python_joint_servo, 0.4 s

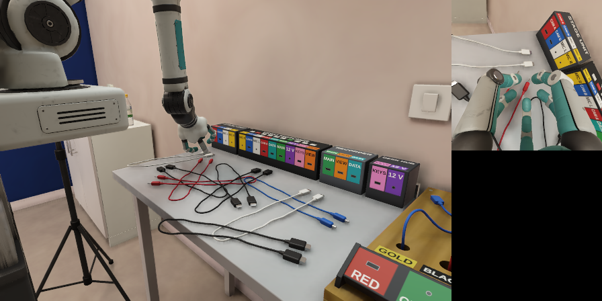R joints -12 42 135 -25 -44 109, 526 174 87, 59 43 -69, 39 -89 -22, 40, tips 0 -28 146, 26 -9 147, 17 22 147, -17 23 147, -27 -9 147. Torso joints 807. Base. Camera -31 -608 350, 62 72 -29, 75 -66 -3
arm.servo_j([-0.204, 0.725, 2.364, -0.442, -0.770, 1.907])
arm.gripper.move(0.040)
arm.move_thumb(0.000, -0.028, 0.146)
arm.move_index(0.026, -0.009, 0.147)
arm.move_middle(0.017, 0.022, 0.147)
arm.move_ring(-0.017, 0.023, 0.147)
arm.move_little(-0.027, -0.009, 0.147)
torso.move(0.807)
base.move(0.000, 0.000, 0.000)

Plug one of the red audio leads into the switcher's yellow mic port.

arm.servo_j([-0.194, 0.747, 2.327, -0.466, -0.761, 1.927])
arm.gripper.move(0.041)
arm.move_thumb(0.000, -0.029, 0.146)
arm.move_middle(0.017, 0.023, 0.147)
arm.move_little(-0.027, -0.009, 0.146)
